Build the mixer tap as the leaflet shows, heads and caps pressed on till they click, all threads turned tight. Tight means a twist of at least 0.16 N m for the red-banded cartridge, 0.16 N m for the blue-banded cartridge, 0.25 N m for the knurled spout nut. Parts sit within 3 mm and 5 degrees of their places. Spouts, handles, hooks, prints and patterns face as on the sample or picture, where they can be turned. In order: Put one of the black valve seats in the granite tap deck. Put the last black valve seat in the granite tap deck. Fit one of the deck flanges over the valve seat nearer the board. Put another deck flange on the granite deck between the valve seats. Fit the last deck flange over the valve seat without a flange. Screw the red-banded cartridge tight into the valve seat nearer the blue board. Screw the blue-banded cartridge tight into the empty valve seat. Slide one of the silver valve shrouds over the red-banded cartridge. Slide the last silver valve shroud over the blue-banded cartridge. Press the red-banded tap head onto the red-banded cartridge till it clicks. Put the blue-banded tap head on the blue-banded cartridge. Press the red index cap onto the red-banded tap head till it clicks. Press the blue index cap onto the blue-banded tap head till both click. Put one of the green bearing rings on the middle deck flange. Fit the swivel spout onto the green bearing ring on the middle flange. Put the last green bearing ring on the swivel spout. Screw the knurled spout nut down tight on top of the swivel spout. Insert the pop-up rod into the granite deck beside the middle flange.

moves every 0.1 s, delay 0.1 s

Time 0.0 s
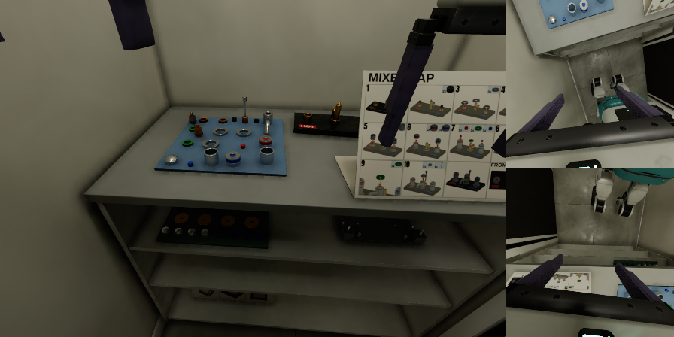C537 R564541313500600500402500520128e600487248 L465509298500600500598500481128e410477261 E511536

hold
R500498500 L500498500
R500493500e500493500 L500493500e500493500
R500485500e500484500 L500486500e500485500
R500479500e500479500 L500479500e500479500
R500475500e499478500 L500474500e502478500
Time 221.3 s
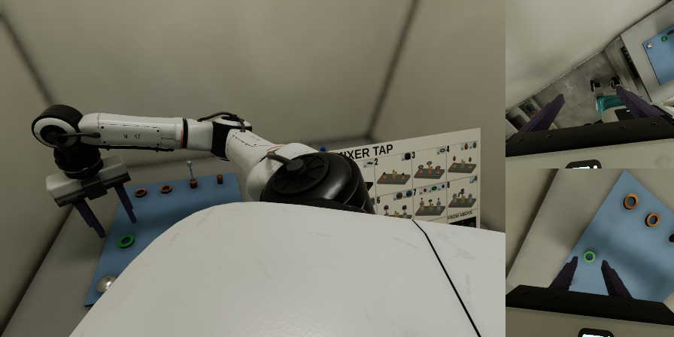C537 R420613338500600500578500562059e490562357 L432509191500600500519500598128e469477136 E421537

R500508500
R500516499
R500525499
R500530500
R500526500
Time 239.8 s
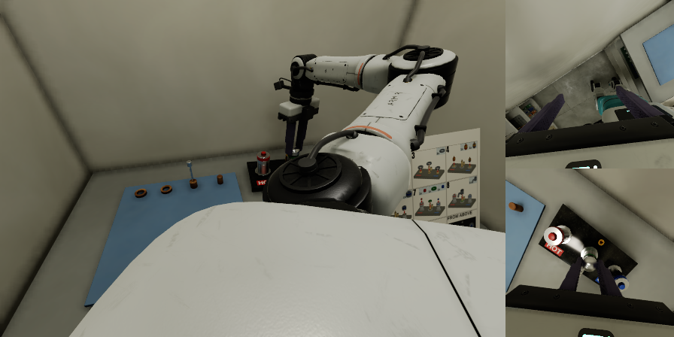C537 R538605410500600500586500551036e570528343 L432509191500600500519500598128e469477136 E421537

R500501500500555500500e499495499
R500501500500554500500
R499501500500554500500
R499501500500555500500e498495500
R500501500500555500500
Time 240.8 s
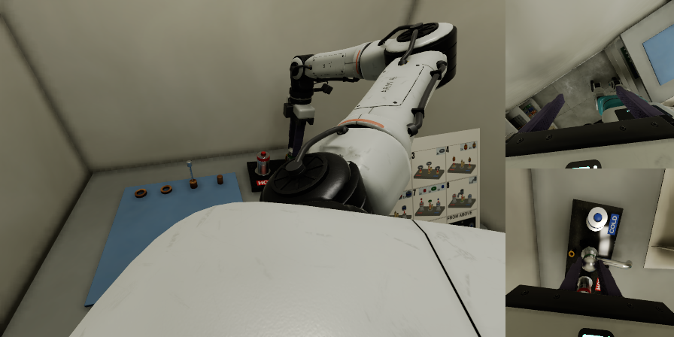C537 R538605410500600500505500400036e566521343 L432509191500600500519500598128e469477136 E421537

R499500500500553500500e495492500
R499500500500544500500
R499500500500533500500
R499500500500518500500
R499500500500506500500
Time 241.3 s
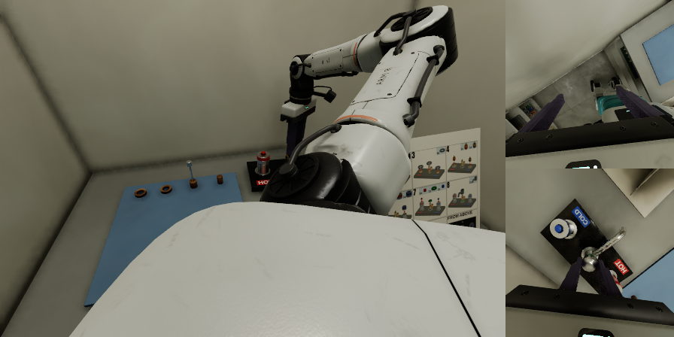C537 R538605410500600500432500427036e564516343 L432509191500600500519500598128e469477136 E421537

hold
hold
R499500500500499500516
hold
hold
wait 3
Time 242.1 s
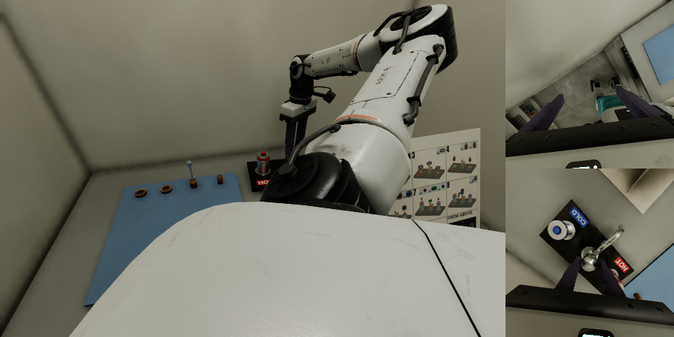C537 R538605410500600500430500428052e564516343 L432509191500600500519500598128e469477136 E421537

R501500500500494500500
R501500500500482500500
R501500500500469500500e505507499
R500500500500457500500
R500501500500450500500
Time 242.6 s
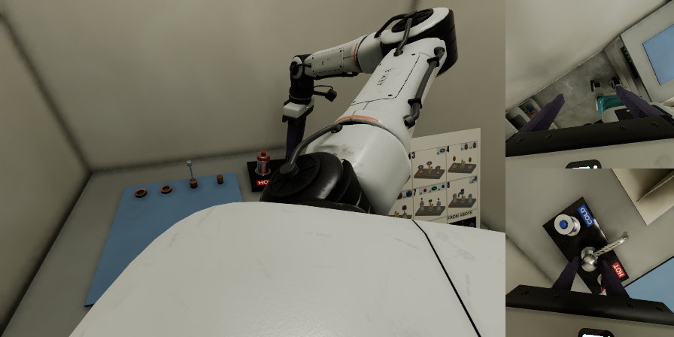C537 R538605410500600500451500413052e565517343 L432509191500600500519500598128e469477136 E421537

R500500500500448500500e506510499
R500500500500448500500
R500500500500448500500
R500500501500447500500
R500500500500447500500e504509499
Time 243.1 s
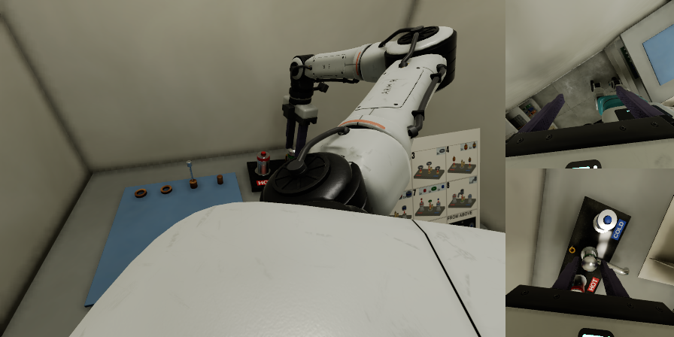C537 R538605410500600500544500410052e567522343 L432509191500600500519500598128e469477136 E421537

R500500500500448500500
R500500500500448501500
R500500500500448500500e504507498
R501500500501448500500
R501500500500448500500
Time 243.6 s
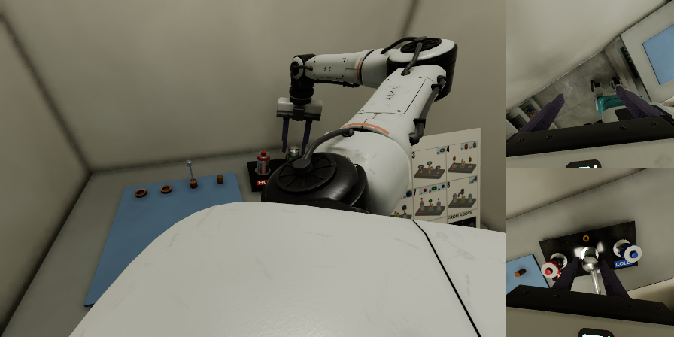C537 R538605410500600500599500487052e569526343 L432509191500600500519500598128e469477136 E421537

R500500500500448500500e502507500
R499500500500448500500
R500500500500448500500
R500500500500448500500
R500500500500448500500e502507500
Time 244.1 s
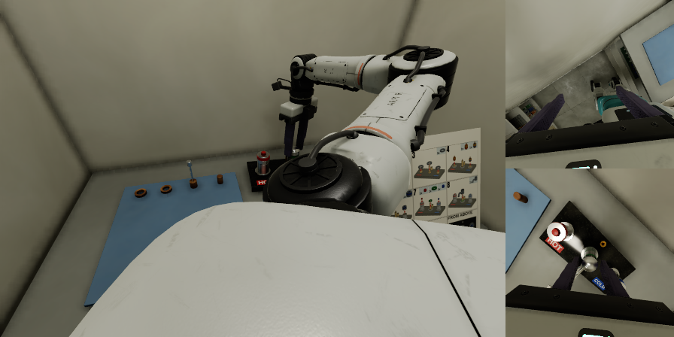C537 R538605410500600500566500575052e570529343 L432509191500600500519500598128e469477136 E421537

R500500500500447500500
R500500500500447500500
R500500500500448500500e500504501
R500500500500448500500
R500500500500448500500e501505500
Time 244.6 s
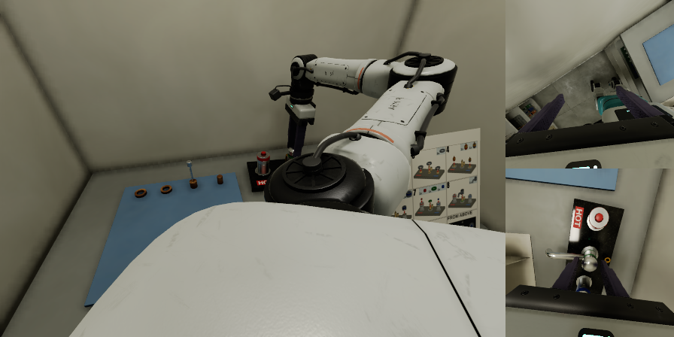C537 R538605410500600500473500596052e570531343 L432509191500600500519500598128e469477136 E421537

R500500500500448500500
R500500500500453500500
R500500500500462500500e500504501
R500500500500475500500
hold
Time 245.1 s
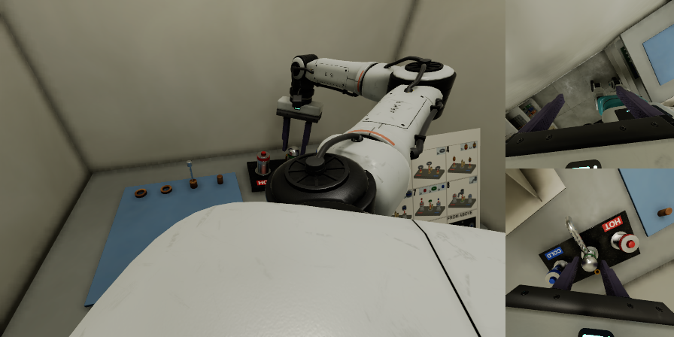C537 R538605410500600500408500540052e571533343 L432509191500600500519500598128e469477136 E421537

hold
R500500500500500500500
R500500500500500500477
hold
hold
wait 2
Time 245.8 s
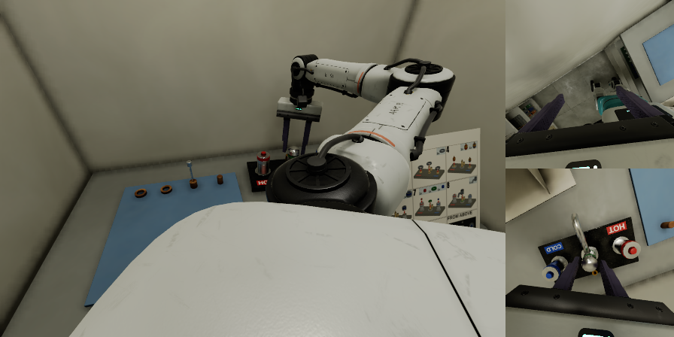C537 R538605410500600500405500532040e571534343 L432509191500600500519500598128e469477136 E421537

hold
R500500500500506500500
R500500500500518500500
R500500500500532500490
R500500500500543500500e499498501
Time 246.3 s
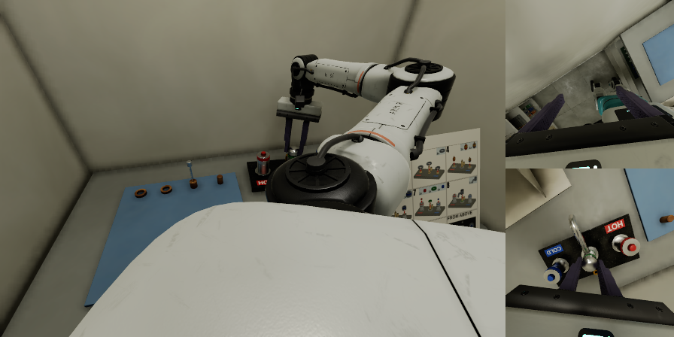C537 R538605410500600500410500543037e571533343 L432509191500600500519500598128e469477136 E421537

R500500500500550500500
R500500500500552500500e499498501
R500500500500552500500
R500500500500552500500
R500500500499552500500e498496501
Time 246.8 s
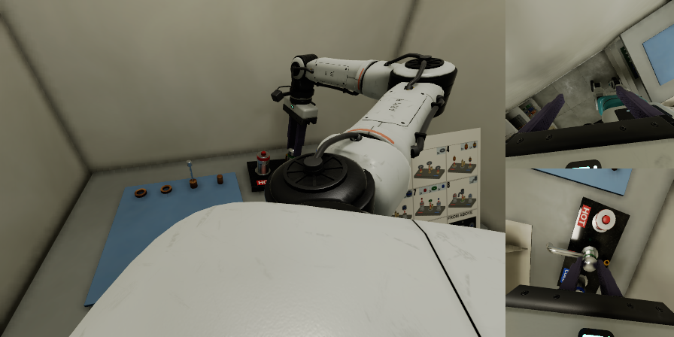C537 R538605410500600500478500598037e571531343 L432509191500600500519500598128e469477136 E421537

R500500500499553500500
R500500500500553500500e498497502
R500500500500552500500
R500500500499552500500
R500500500500553500500e498496501
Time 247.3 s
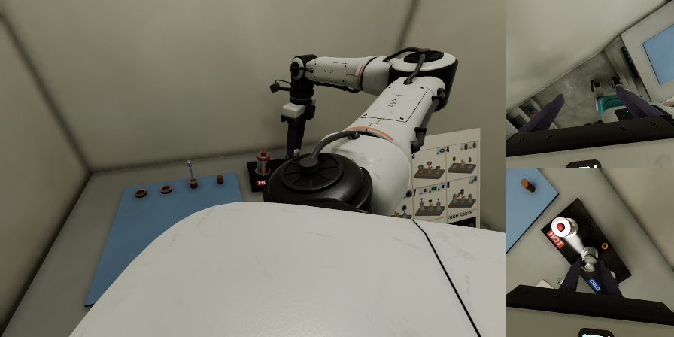C537 R538605410500600500569500572037e570529343 L432509191500600500519500598128e469477136 E421537

R500500500500553500500
R500500500500552501500
R500500500500552500500e499495499
R500500500500552500500
R499500500500552500500
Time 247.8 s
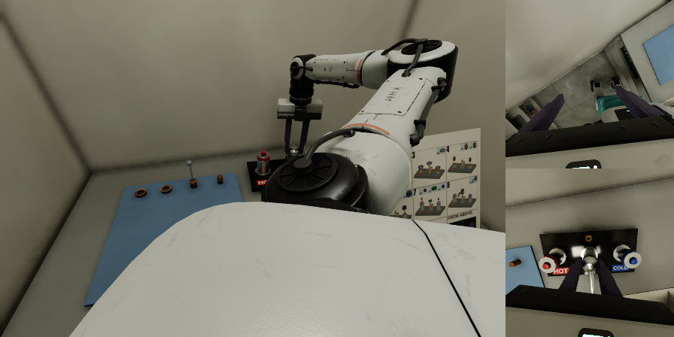C537 R538605410500600500598500483037e569526343 L432509191500600500519500598128e469477136 E421537

R499500500500552500500e498494500
R499500500500553500500
R500500500500553500500
R500500500500552500500
R499500500500552500500e497494500
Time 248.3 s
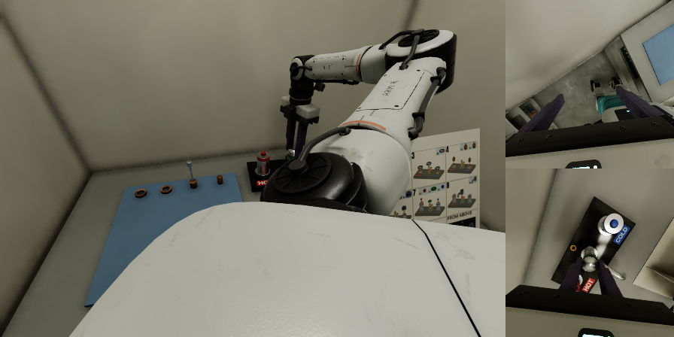C537 R538605410500600500540500408037e567522343 L432509191500600500519500598128e469477136 E421537

R499500500500552500500
R499500500500552500500
R499500500500547500500e496493500
R499500500500538500500
R499500500500525500500
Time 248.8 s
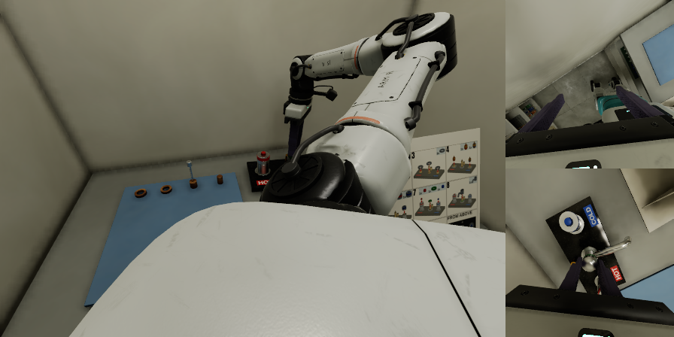C537 R538605410500600500448500414037e565518343 L432509191500600500519500598128e469477136 E421537

R499500500500511500500
hold
hold
R499500500500500500515
hold
hold
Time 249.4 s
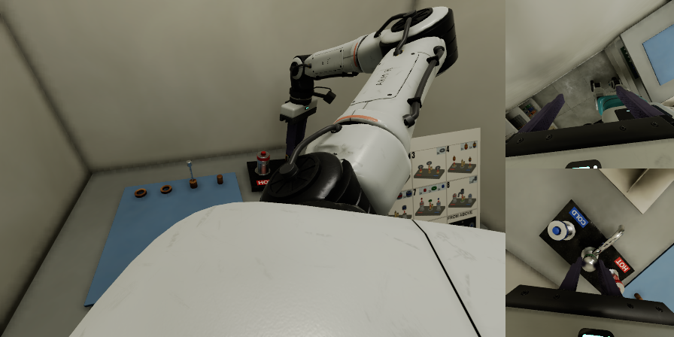C537 R538605410500600500430500429037e564516343 L432509191500600500519500598128e469477136 E421537

R499500500500499500500
hold
R501500500
R501500500500498500500
R501500500500488500500
